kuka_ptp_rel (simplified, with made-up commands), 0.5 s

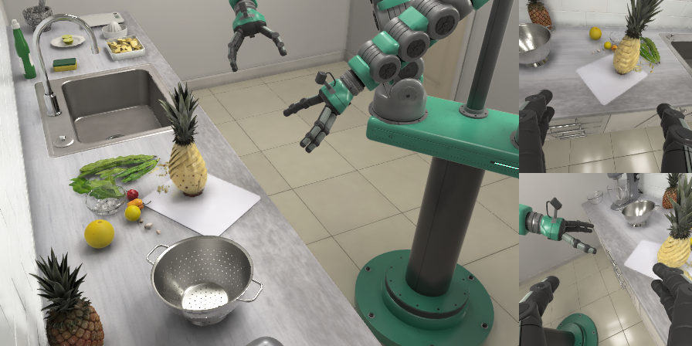R joints 62 7 14 23 28 30 -10, 403 -528 1110, 63 59 -51, 56 -80 -23, 118, tips 0 -68 146, 12 67 147, -12 67 147. L joints -48 8 1 26 8 0 84, 551 -334 1026, 52 -58 -63, -72 -69 5, 126, tips 0 75 145, 12 -74 147, -12 -74 147. Camera 1517 99 1645, -71 -40 -58, -48 87 -1

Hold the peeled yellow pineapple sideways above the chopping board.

R: PTP_REL {A1 2.64, A2 5.39, A3 1.12, A4 -1.20, A5 11.73, A6 3.20, A7 28.11}
R: GRIP(118.1)
L: PTP_REL {A1 -4.40, A2 4.03, A3 1.29, A4 -0.58, A5 -6.39, A6 -7.76, A7 2.10}
